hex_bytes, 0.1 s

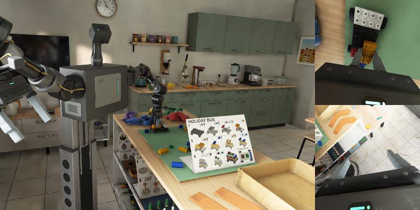R -293 212 547, 56 83 0, -8 6 -100, 110. L 23 634 1765, 0 100 0, 36 0 -93, 30. Base. Camera 702, 1 26 97, 100 -5 0

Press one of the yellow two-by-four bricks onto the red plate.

800800800800800800000800800800800800800FFF800800800
